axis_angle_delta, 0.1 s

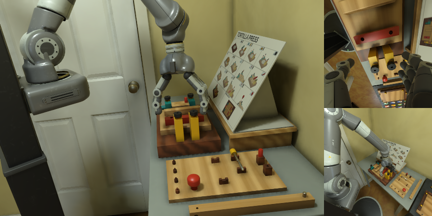R 372 -316 156, -9 -14 -99, 65 -76 5, 130, tips 0 -79 176, 30 73 178, 0 75 179, -30 74 178. Base. Camera -100 -926 461, 51 78 -36, 81 -58 -11

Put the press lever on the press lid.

position: -4.0 -4.7 -1.5; rotation: 0.02 -0.20 -0.98 14.3; gripper: 11.4; thumb: 0.0 0.7 0.0; index: 0.0 -1.2 0.0; middle: 0.0 -1.1 0.0; ring: 0.0 -1.1 0.0
base: 0.0 0.0 0.0
